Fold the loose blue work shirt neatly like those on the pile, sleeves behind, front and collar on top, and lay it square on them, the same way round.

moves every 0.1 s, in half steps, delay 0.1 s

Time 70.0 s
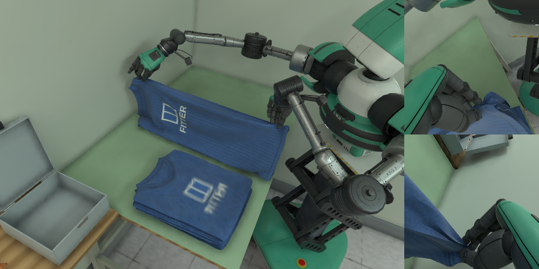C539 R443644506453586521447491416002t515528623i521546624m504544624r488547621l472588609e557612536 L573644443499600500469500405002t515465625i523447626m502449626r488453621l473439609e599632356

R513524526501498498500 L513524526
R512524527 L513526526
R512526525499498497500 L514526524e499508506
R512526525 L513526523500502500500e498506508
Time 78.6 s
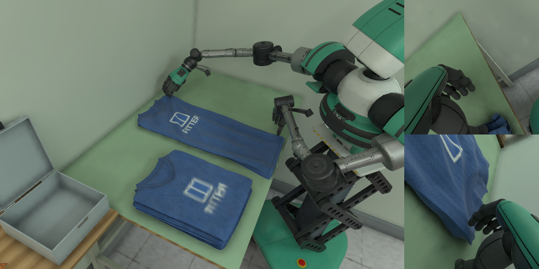C539 R470690562463591516454497411057t515511625i521583625m504583626r487583622l473585609e574627555 L597690497500600500461500408058t515490624i521417626m504417625r487417622l472415609e596653394

R511464488499502497500 L490464490500496500500
R510462485 L487464486500496500500e484472484
R510462482499502497500 L486464483500496500500e478458479
R508464482 L486464481500496500500e477452476
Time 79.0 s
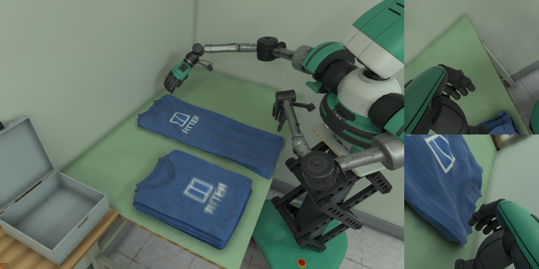C539 R473683559464592516453497412057t515511625i521583625m504583626r487583622l473585609e578623559 L595683495500600500464500407058t515490624i521417626m504417625r487417622l472415609e594650392

R506464481498502499500 L486464481500496500500e479450475
R506466481498502499500 L484468480500494500500e482450474
R506468481499504497500 L484470480500492500500e487454474
R507470479497504496500 L486472481500492500500e492468477
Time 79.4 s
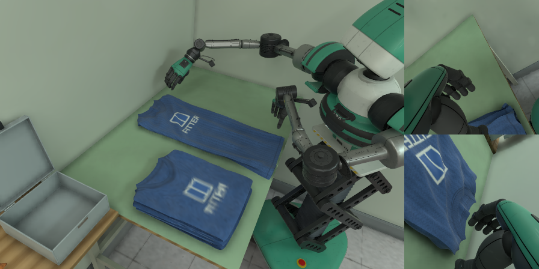C539 R474675555465592516452497412057t515511625i521583625m504583626r487583622l473585609e582620562 L592675491500600500467500405058t515490624i521417626m504417625r487417622l472415609e589639387

R507472479496504498500 L484474480500492500500e498480478
R507472479496504498500 L485476478500490500500
R507472479 L483476477500490500500
R506474476496504498500 L483476477500490500500
